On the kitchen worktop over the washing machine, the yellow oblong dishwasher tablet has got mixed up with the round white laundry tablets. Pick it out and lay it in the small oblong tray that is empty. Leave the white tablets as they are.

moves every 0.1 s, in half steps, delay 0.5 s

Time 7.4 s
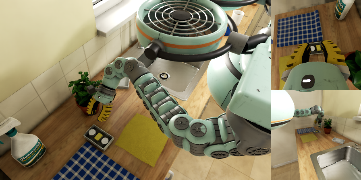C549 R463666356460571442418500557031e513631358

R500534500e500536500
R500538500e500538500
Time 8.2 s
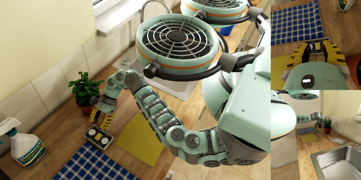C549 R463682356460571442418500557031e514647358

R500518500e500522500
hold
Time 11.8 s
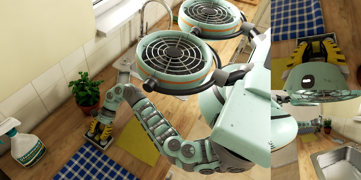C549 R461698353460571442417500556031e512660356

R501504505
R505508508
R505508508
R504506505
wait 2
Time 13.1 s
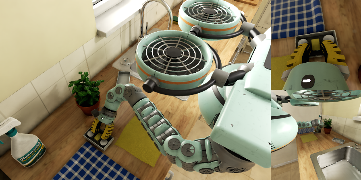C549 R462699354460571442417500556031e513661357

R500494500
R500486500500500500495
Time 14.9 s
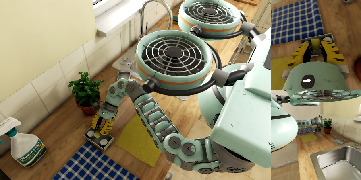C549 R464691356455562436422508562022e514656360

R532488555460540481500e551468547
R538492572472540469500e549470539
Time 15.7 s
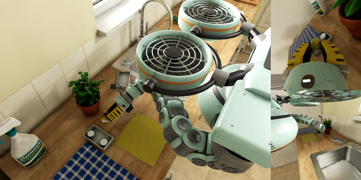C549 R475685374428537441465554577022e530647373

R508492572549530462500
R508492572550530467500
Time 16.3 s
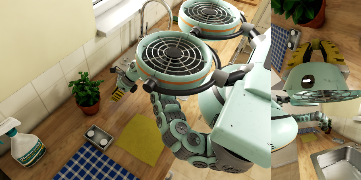C549 R479682399444582488511522597022e523639368

R526522595531530507500
R525526583528524508500
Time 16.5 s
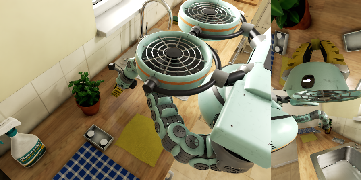C549 R480681407452588508524504597022e521641366

R520528564522518506500
R514526546519512504500
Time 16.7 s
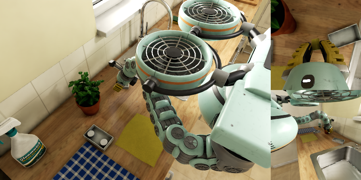C549 R482682417458587527536489593022e520645366

R504520528512508503500
R501512514508504502500
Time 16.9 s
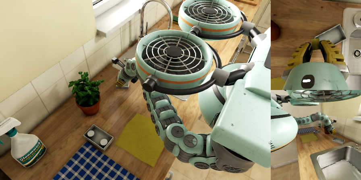C549 R485684428460583540546480586022e521646369

R500504507
R499502502503500499500
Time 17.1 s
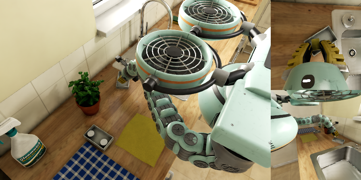C549 R488687435462578549553475581022e522648370

R499502502
hold
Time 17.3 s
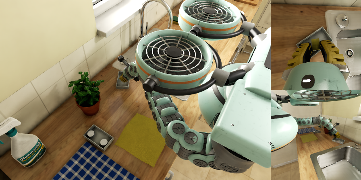C549 R489690438463576553555472578022e523650371

hold
hold
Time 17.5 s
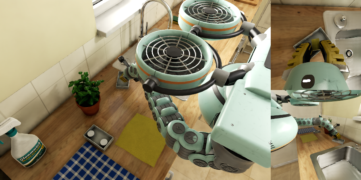C549 R489690439462575555556471578022e523651371

hold
R495506509
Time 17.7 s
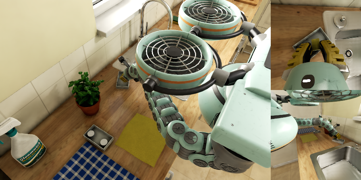C549 R489691439463574555556471577022e522651371

R491512515500502500500
R492518514
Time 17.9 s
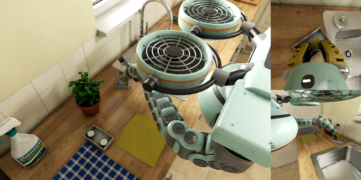C549 R489691439463574555556470577022e523651371

R494524506
R497524501
R499516502
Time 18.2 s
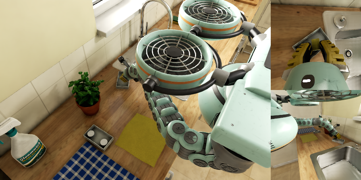C549 R489691439463574555556470577022e522651372

R499510502
R500508500
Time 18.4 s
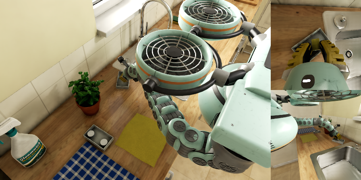C549 R488692441463574556557470577022e522650374

hold
hold
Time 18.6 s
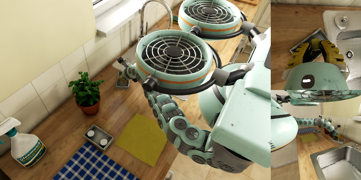C549 R487695442463575556557471577022e522652375

hold
hold
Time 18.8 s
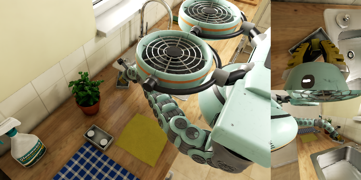C549 R487696442463574556557470577022e522652375

R500502500500500500514
R500502500500500500509
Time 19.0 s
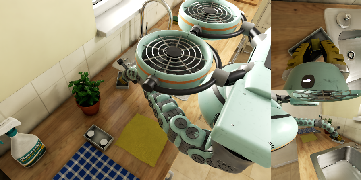C549 R487697442463574556557470577022e522652375

R500500500
hold
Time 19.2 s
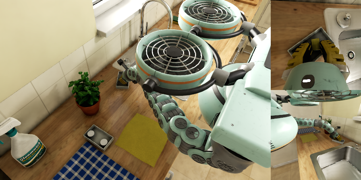C549 R487697442463574556557470577022e522652375

hold
R500490500
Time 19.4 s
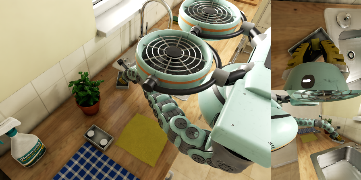C549 R487697442463574556557470577022e522652375

R501478498
R505462496
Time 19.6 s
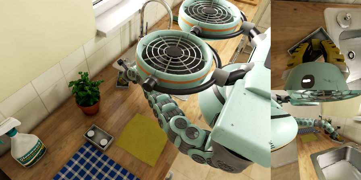C549 R487697442463574556557470577032e522653375

R509452494498500499540
R519440488495500497540e503472488
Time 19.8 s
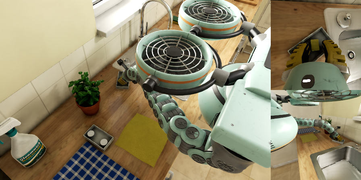C549 R487697442463574556557470577031e522652375

R528432482491500495540
R533436476490500494540
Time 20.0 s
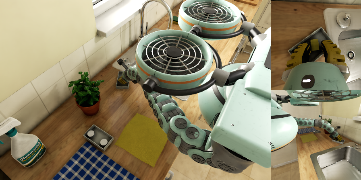C549 R487695442463574556557470577030e522651375

R532442477491500495540
R523460481492500493536
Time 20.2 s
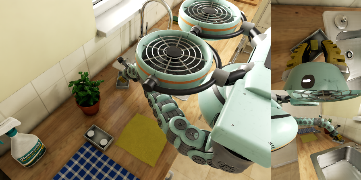C549 R488690441463575556557471577030e522649373

R515470490
R505482496497500498500
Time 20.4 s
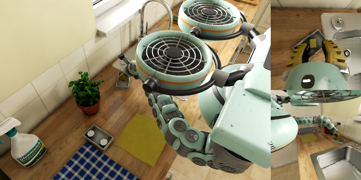C549 R491684439464577554556472578042e523646372

hold
hold
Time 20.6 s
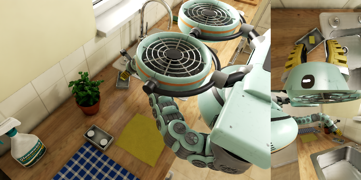C549 R494677436466579551556473579059e524643370

hold
hold
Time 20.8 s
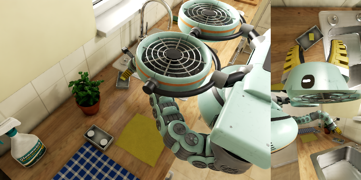C549 R496674435467580550555473579076e524641370

hold
hold
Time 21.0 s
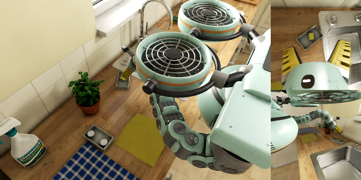C549 R496673435467580550555474579087e524640370

hold
hold
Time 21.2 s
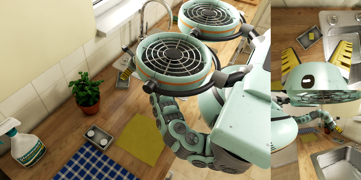C549 R496673435467581549555474579087e524640370

hold
hold
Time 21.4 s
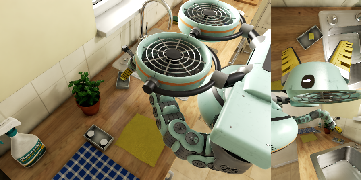C549 R496673435467581549555474579087e524640370

hold
hold
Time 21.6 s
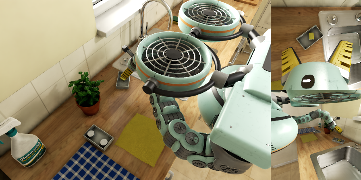C549 R496673435467581549555474579087e524640370

hold
hold
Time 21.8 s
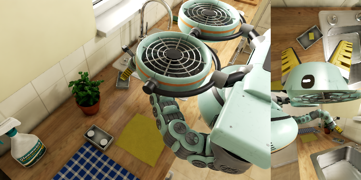C549 R496673435467581549555474579087e524640370

done
